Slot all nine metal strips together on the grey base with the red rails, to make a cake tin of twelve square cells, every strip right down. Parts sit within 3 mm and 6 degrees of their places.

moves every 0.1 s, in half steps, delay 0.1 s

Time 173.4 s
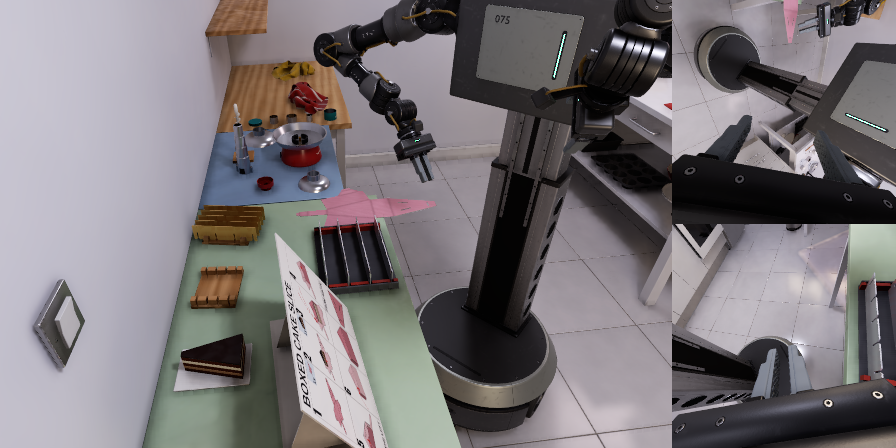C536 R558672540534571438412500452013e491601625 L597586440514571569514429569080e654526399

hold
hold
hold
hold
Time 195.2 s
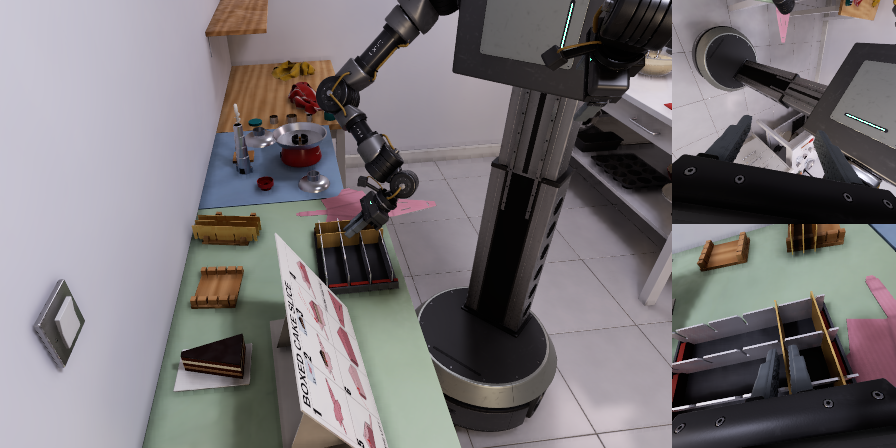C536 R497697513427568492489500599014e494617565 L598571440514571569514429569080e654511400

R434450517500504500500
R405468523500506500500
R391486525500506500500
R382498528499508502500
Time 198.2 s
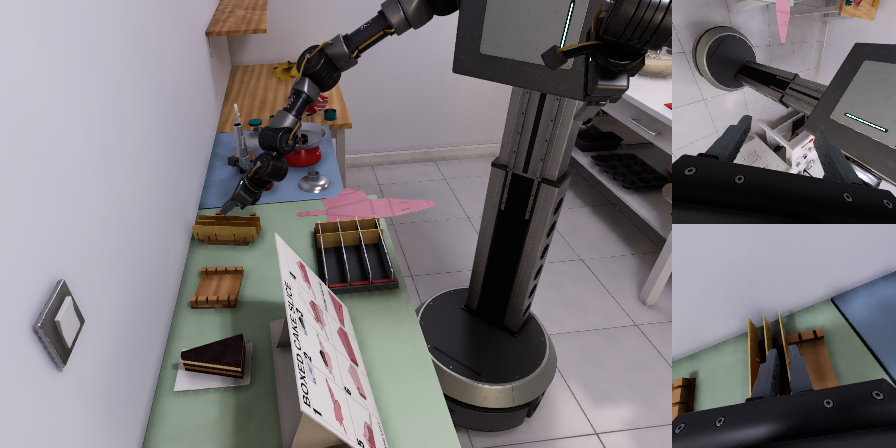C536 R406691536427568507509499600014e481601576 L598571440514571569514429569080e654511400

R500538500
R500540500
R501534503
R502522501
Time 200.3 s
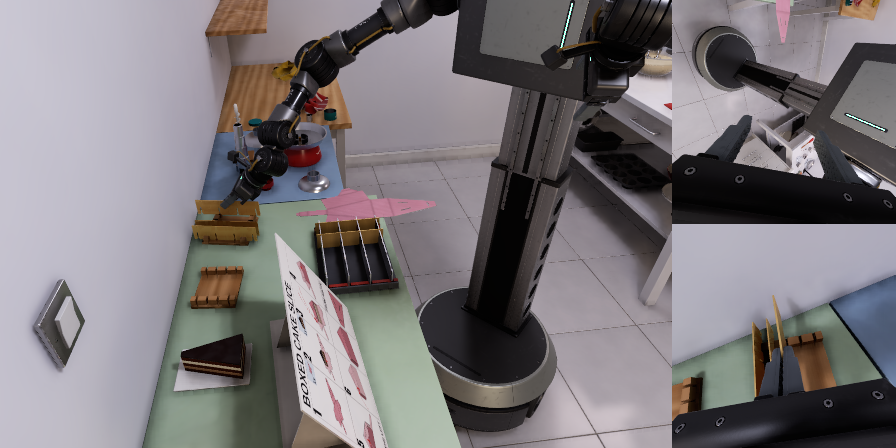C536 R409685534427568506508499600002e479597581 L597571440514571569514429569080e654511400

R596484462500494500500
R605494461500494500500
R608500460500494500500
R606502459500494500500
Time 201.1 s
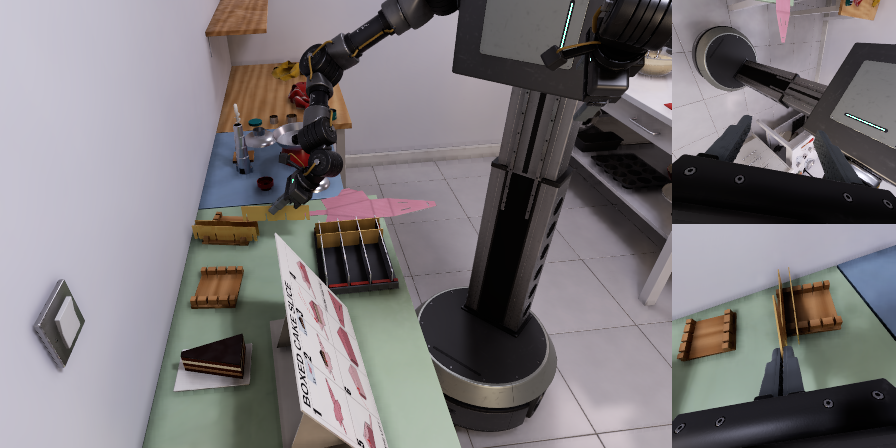C536 R447682519426568500499500600002e482602584 L598571440514571569514429569080e654511400

R606500459500494500500
R606502459500494500500
R607500457500494500500
R606502459500494500500
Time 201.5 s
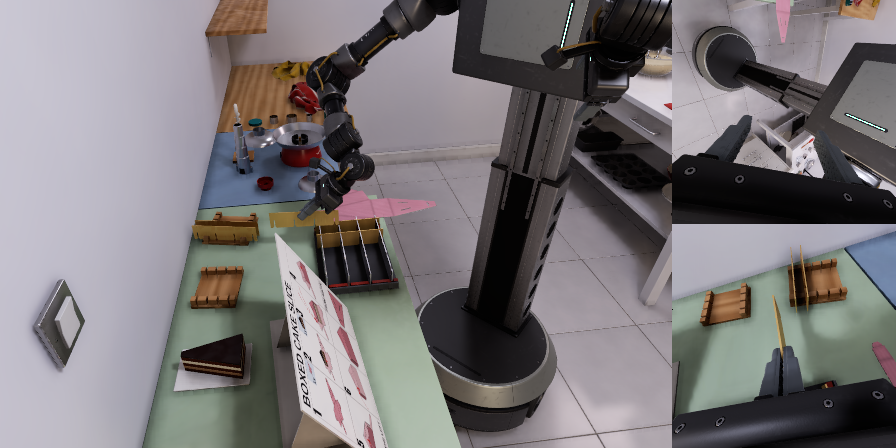C536 R468682511427568496495500600002e487609579 L598571440514571569514429569080e654511400

R606500459500494500500
R605504461500494500500
R601506462500494500500
R584514468500494500500
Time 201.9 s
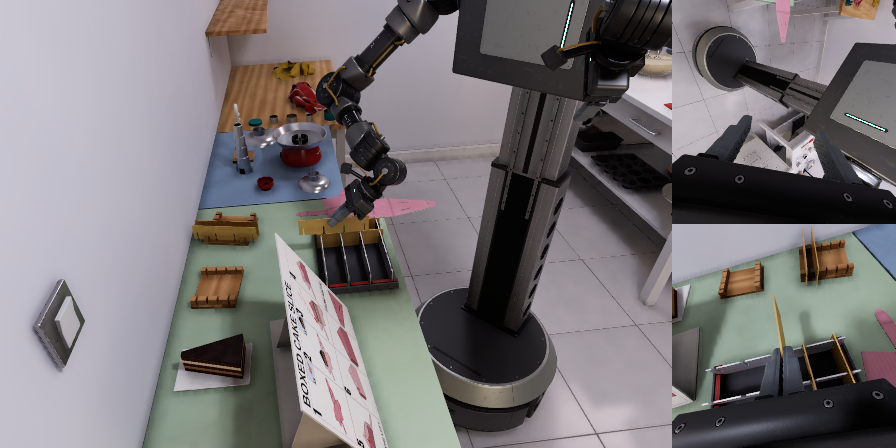C536 R488683503427568493491500600002e494617571 L598571440514571569514429569080e654511400

R557522478
R530522487500498500500
hold
hold
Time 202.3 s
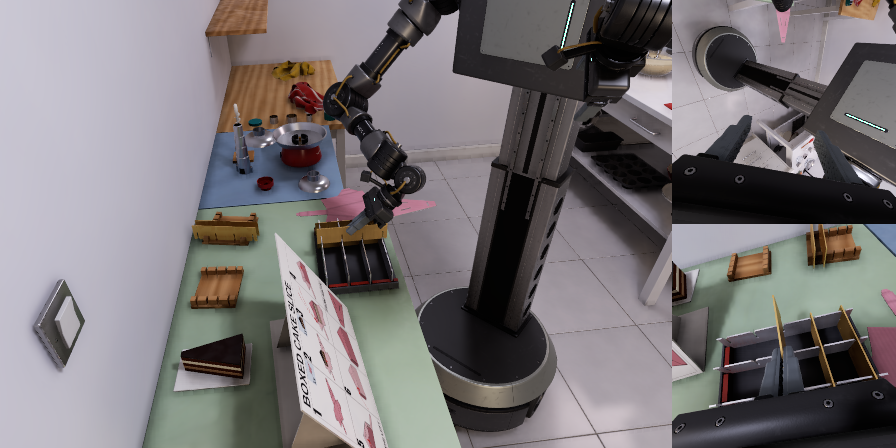C536 R499687499427568492489500599002e499622563 L598571440514571569514429569080e654511400

R499500502
hold
hold
hold
R500510500
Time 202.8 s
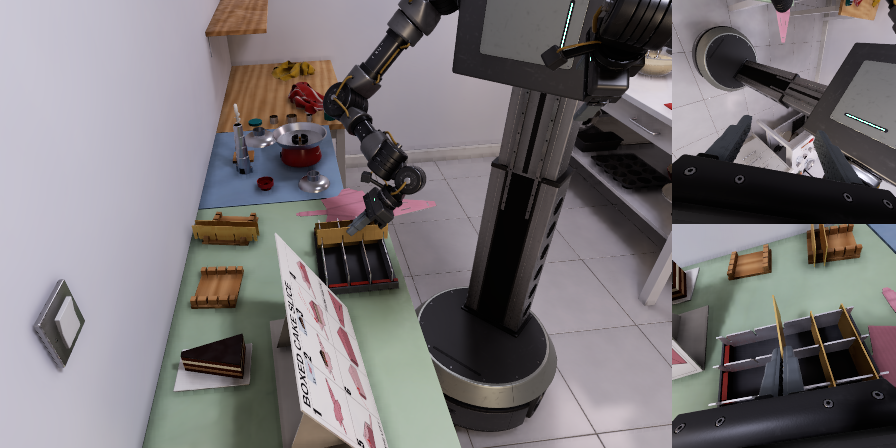C536 R499687499427568492488500599002e499622563 L598571440514571569514429569080e654511400

R499522502
R501532503
R502536501
R502536501
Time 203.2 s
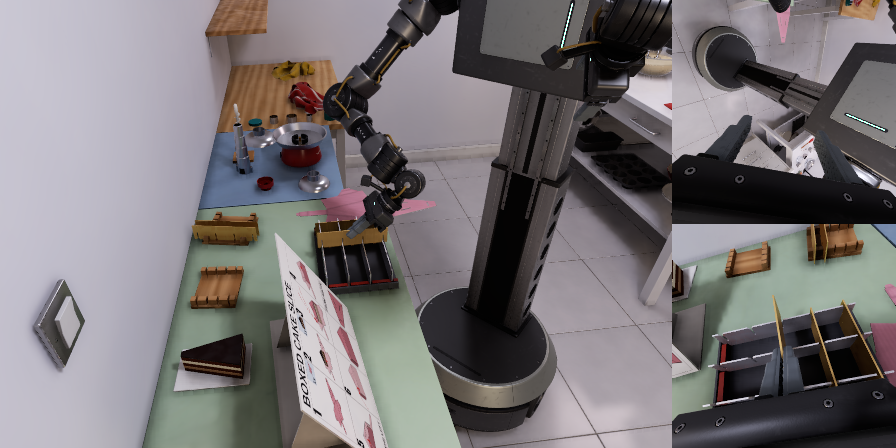C536 R499691500427568492489500599002e499622560 L598571440514571569514429569080e654511400

R500532500
R500530500
R500530500
R502528501
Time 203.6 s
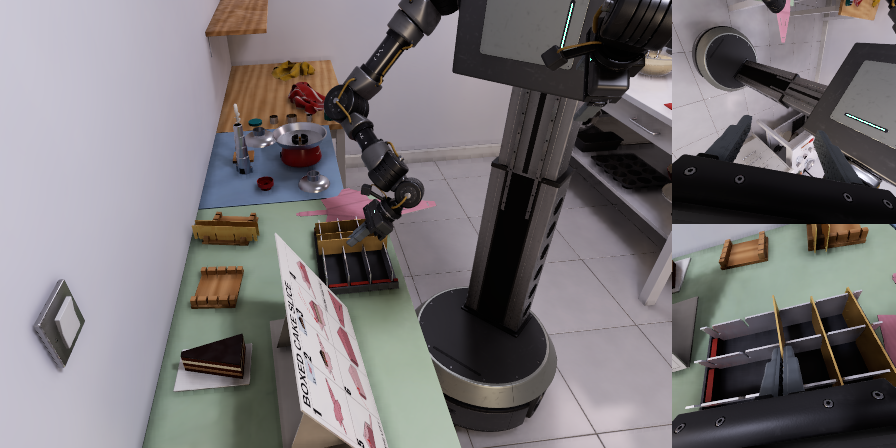C536 R499697499427568492489500599002e500621557 L598571440514571569514429569080e654511400

R500524500
hold
hold
R501504503
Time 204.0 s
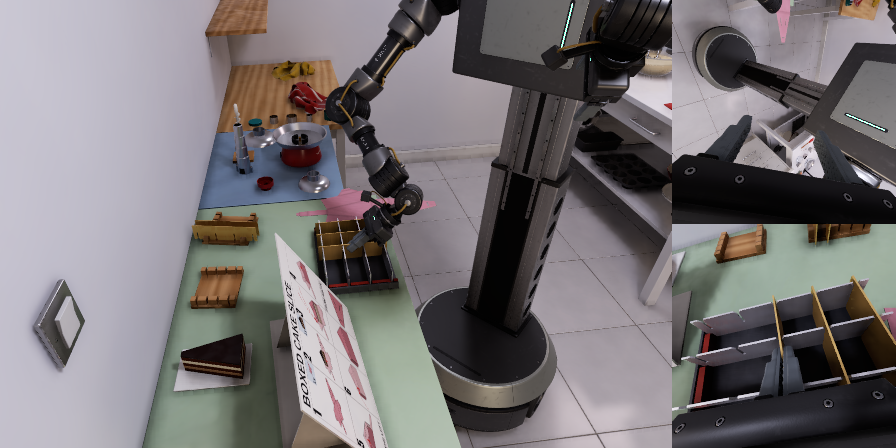C536 R499701499427568492489500599002e501622555 L598571440514571569514430569080e654511400

hold
hold
R502504501501500498512
hold
hold
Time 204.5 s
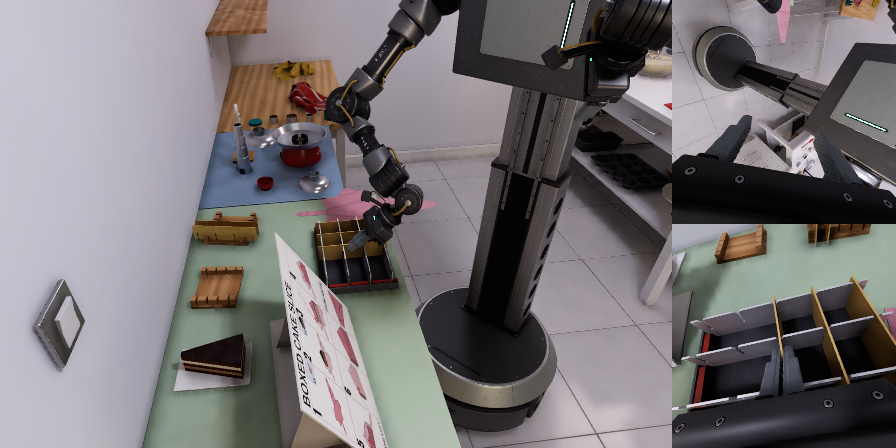C536 R499701499427567491489500599002e501622555 L598571440514571569514429569080e654511400

hold
R499494502
R499482502
R500466500
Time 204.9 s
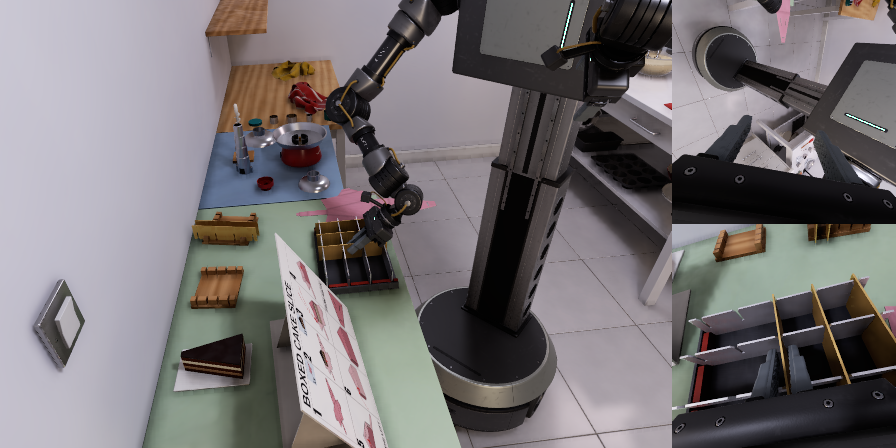C536 R499701499427568492489500599014e500622556 L598571440514571569514429569080e654511400

R500450500
R485444505
R457444514499502502500
R426456523499504502500
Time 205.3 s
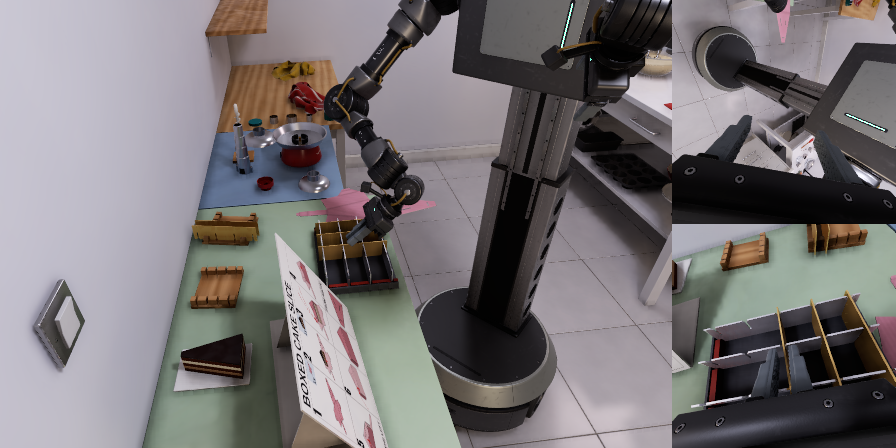C536 R498693500427568492489500599014e499621560 L598571440514571569514429569080e654511400

R405478530500506500500
R393494532500508500500
R391498533500508500500
R392498534499506502500
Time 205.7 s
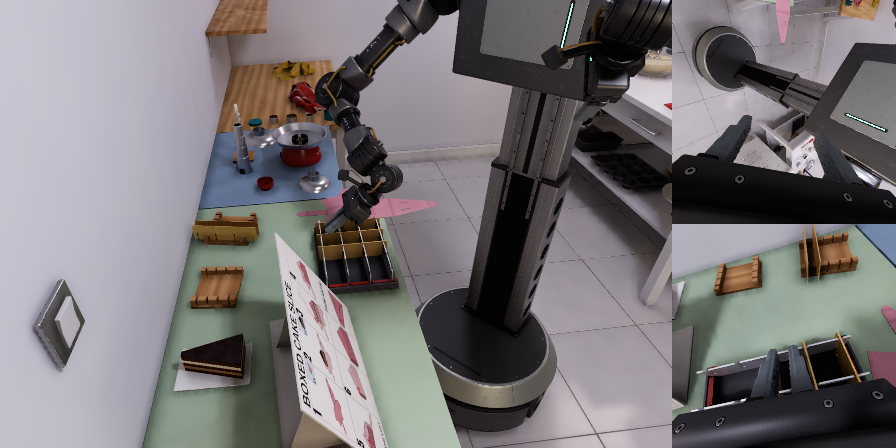C536 R482688505427568494492500600014e492616569 L598571440514571569514429569080e654511400

R392500534500506500500
R393500532500506500500
R392498534500508500500
R392498534500506500500
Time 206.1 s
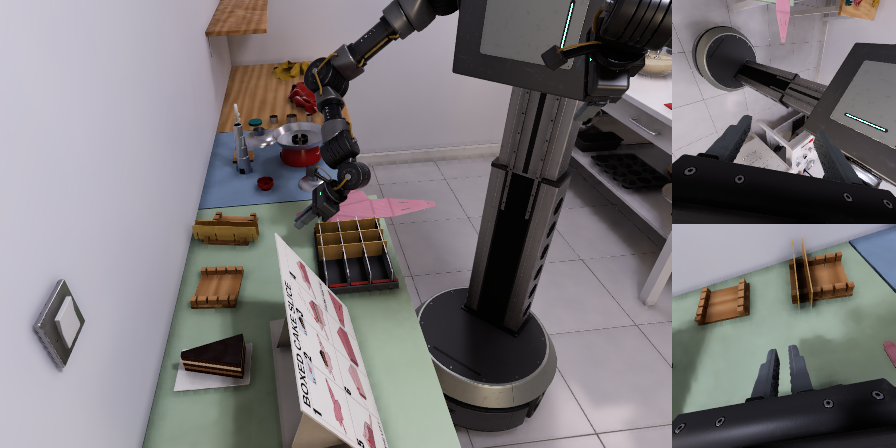C536 R460688511427568498497500600014e485607574 L598571440514571569514429569080e654511400

R392500534500506500500
R392500534500506500500
R394498535500506500500
R392498534500506500500
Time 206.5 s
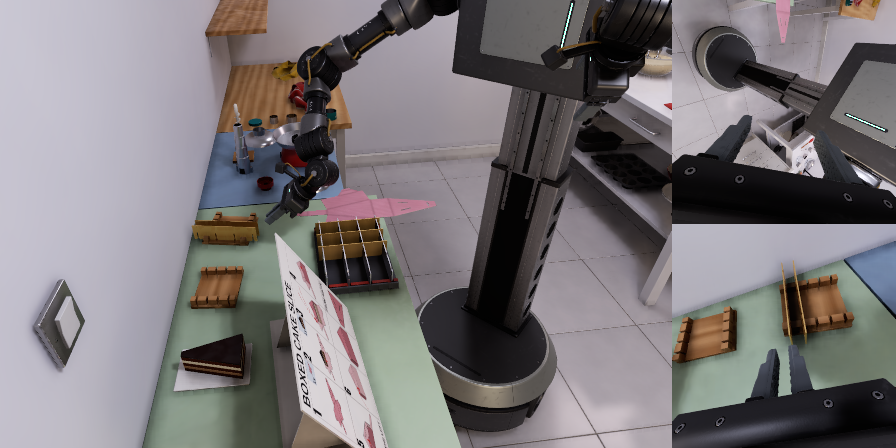C536 R439688518426568501501500600014e481601576 L598571440514571569514429569080e654511400

R393498532500508500500
R396500531500508500500
R400504530500506500500
R417510525499504502500
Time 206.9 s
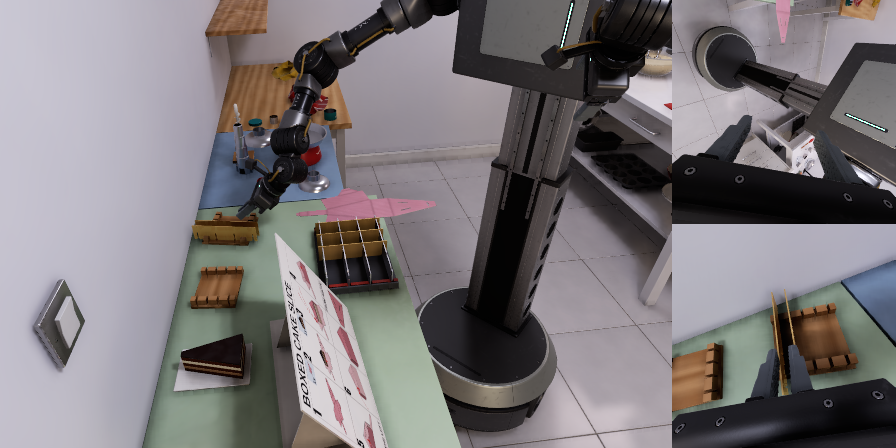C536 R416688526427568505507500600014e479598573 L598571440514571569514430570080e654511400

R443518518
R471518509500502500500
hold
hold
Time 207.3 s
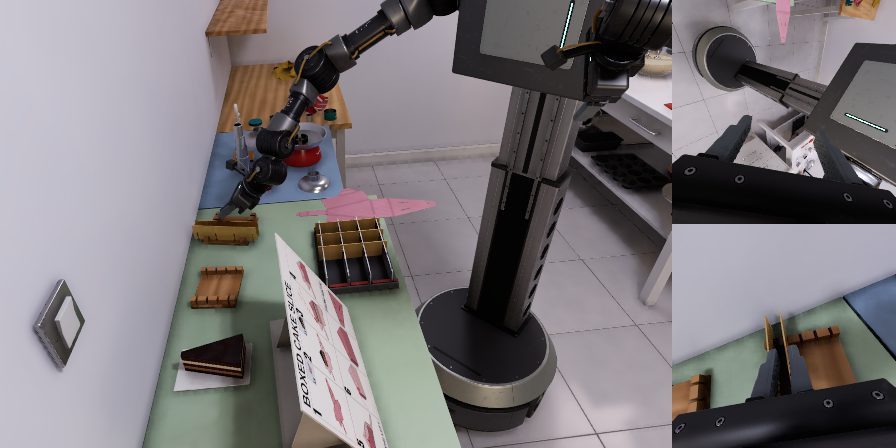C536 R405690529426567506509500600014e480600569 L598571440514571569514429570080e654511400

hold
hold
R500516500
R500530500
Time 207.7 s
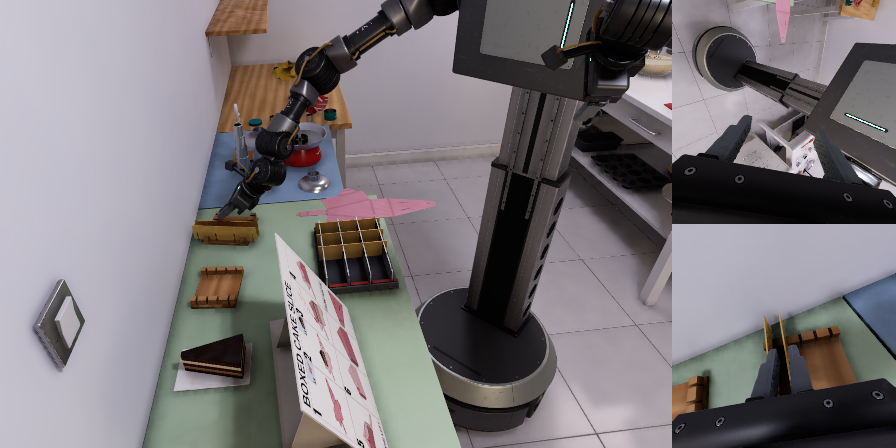C536 R405691529426567507509500600014e480600568 L598571440514571569514429569080e654511400

R502540501
R500540500
R500532500
R502522501
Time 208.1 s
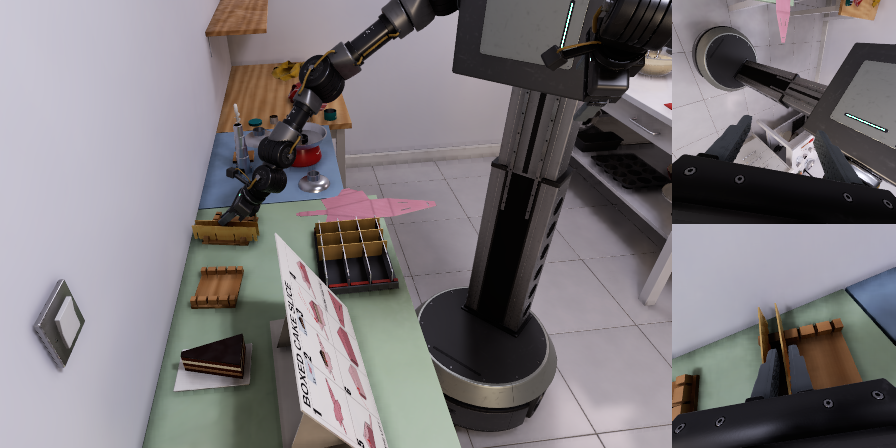C536 R405697529427567507509500600014e484605563 L598571440514571569514429569080e654511400

R502510501
hold
hold
hold
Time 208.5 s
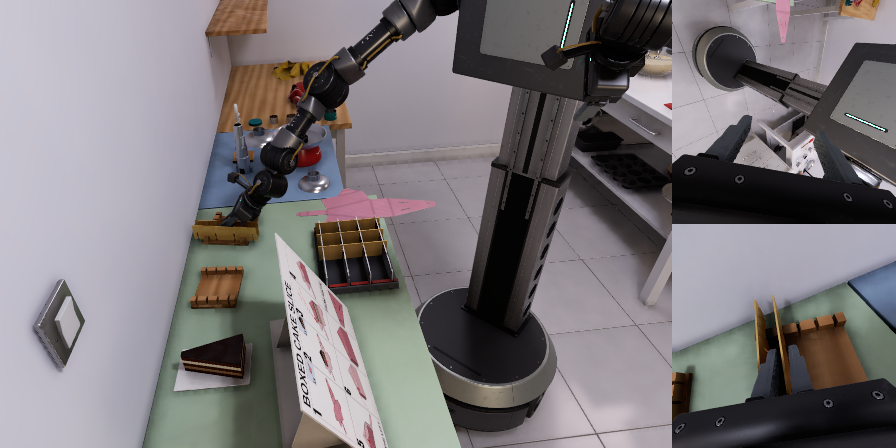C536 R405701529426567507509500600014e486607560 L598571440514571569514429569080e654511400

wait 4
R498498499500500500486
hold
R500500500
hold
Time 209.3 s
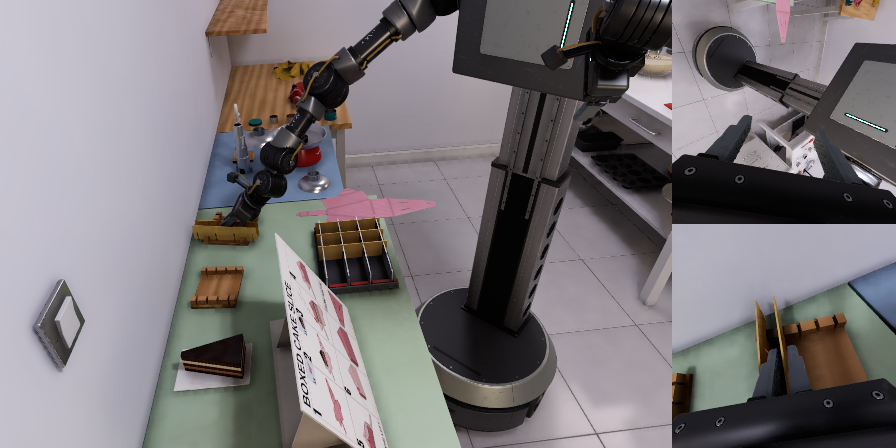C536 R405700529426567507509500600004e486607560 L598571440514571569514429569080e654511400

hold
hold
R500496500
R500486500
R500470500
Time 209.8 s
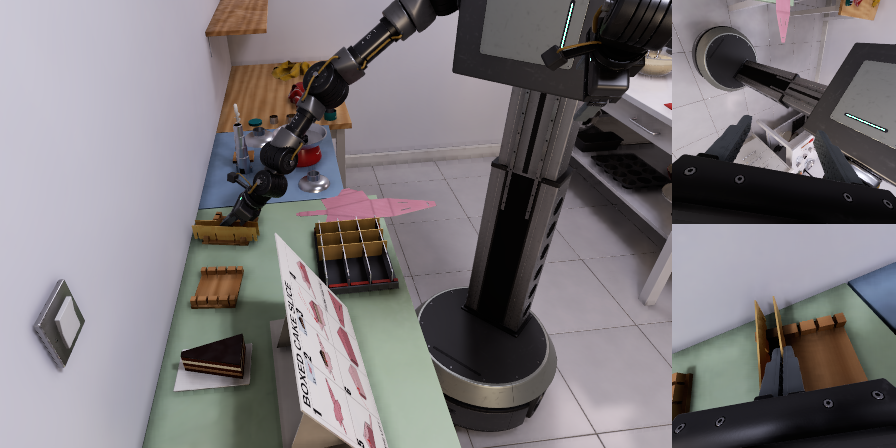C536 R405700529426567507509500600002e486607560 L598571440514571569514429569080e654511400

R500452500
R499440502
R499438502
R517444493500498500500
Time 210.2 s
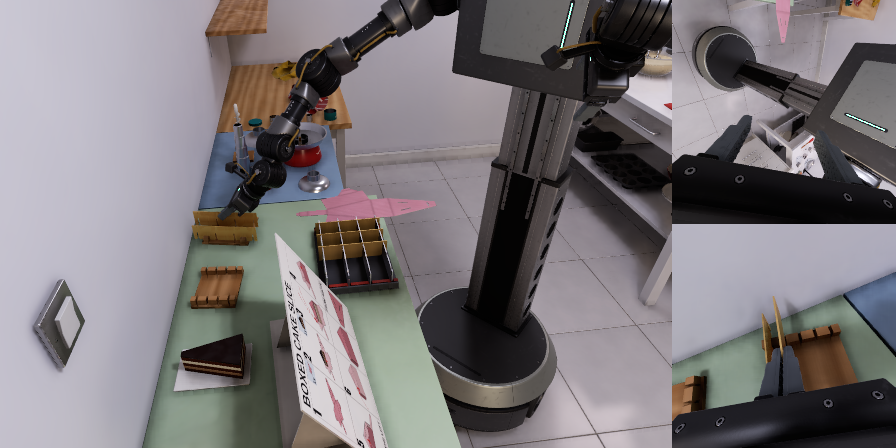C536 R405689529426567507509500600002e480599569 L598571440514571569514429569080e654511400

R549454477500496500500
R579466462500496500500
R599482455500494500500
R609494452500494500500
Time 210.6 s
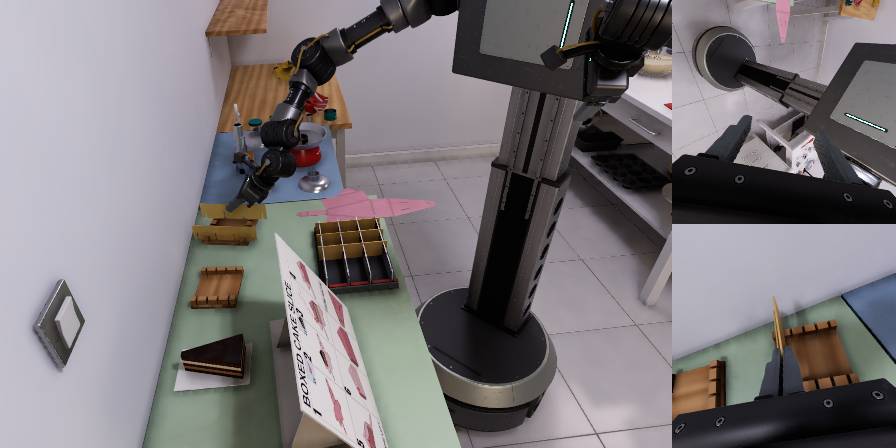C536 R415683524426567505507500600002e478595575 L598571440514571569514429569080e654511400

R610500452500494500500
R611502450500494500500
R609502450500494500500
R609502450500494500500
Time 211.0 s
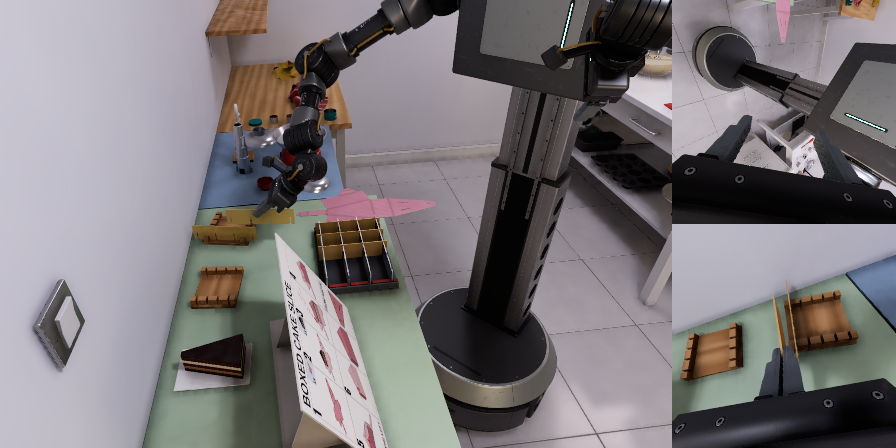C536 R439682513426567501501500600002e481601574 L598571440514571569514429569080e654511400

R609502450500494500500
R611502450500492500500
R609500452500492500500
R609500452500494500500
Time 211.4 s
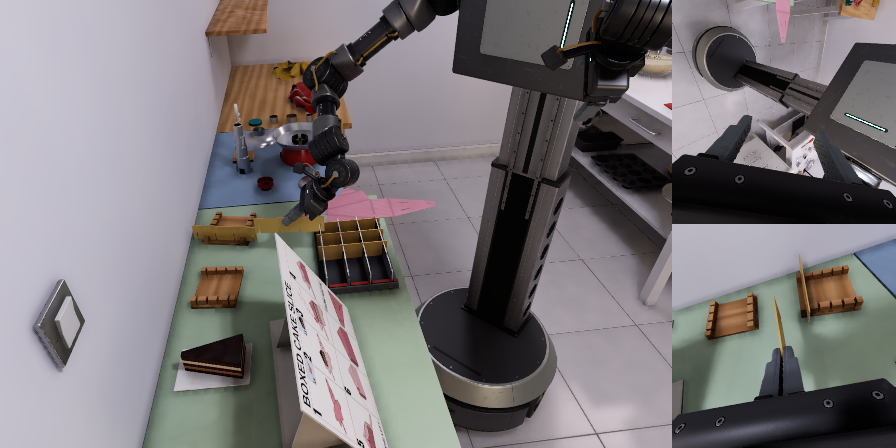C536 R458682505426567498497500600002e485607571 L598571440514571569514429569080e654511400

R609500452500494500500
R611500450500494500500
R609500452499494502500
R609502452500494500500
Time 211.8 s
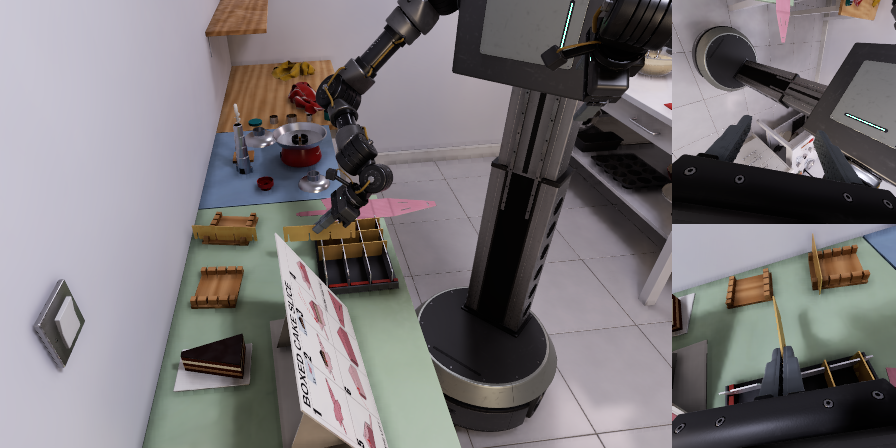C536 R479682495427568495493500600002e494617565 L598571440514571569514429569080e654511400

R603506454502494501500
R588514461502494501500
R561522473
R533522484498498499500
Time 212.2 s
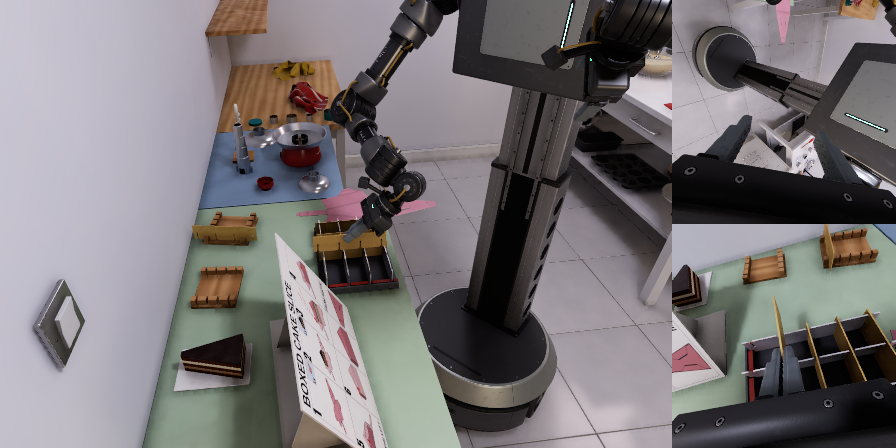C536 R498684487426567492489499599002e504624555 L598571440514571569514429569080e654511400

hold
hold
hold
hold
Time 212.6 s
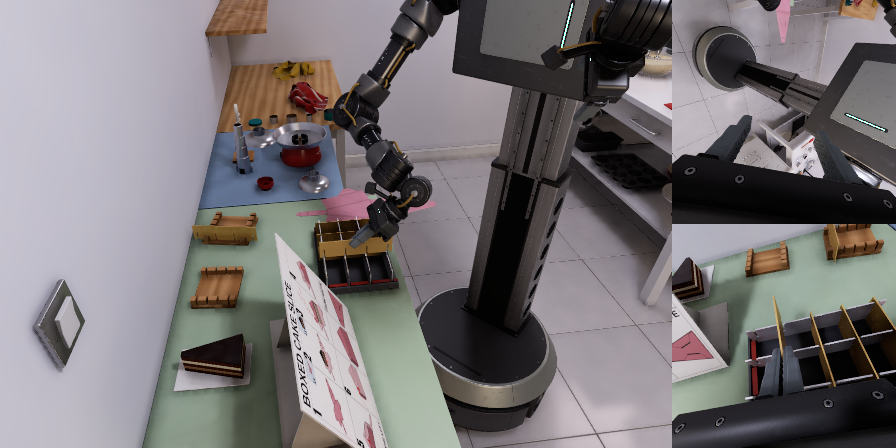C536 R501686486427567491489500599002e506625552 L598571440514571569514429569080e654511400

R500510500
R499520502
R499530502
R500534500
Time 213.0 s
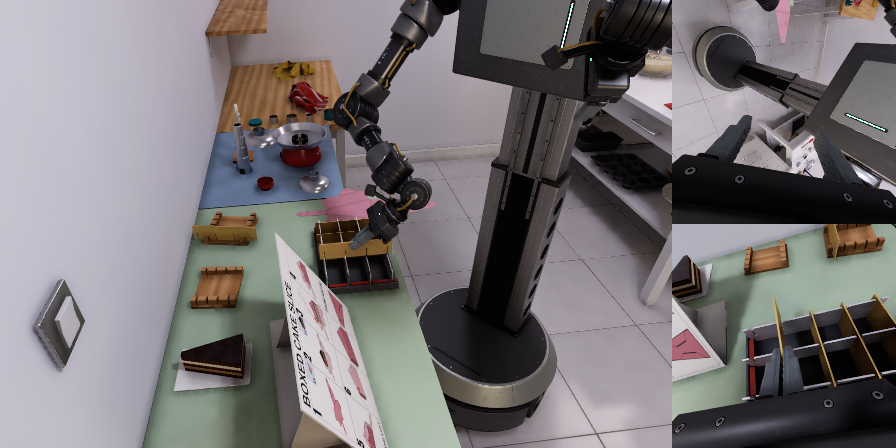C536 R500690486427567491489500599002e505624550 L598571440514571569514429569080e654511400

R500534500
R502532501
R501532503
R499532502
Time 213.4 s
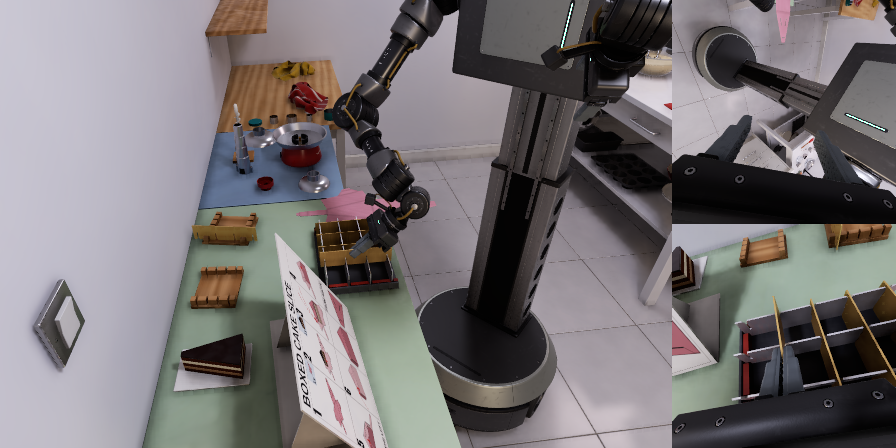C536 R501696486427567491489501599002e506623547 L598571440514571569514429569080e654511400

R499528502
R499522502
R499514502
hold
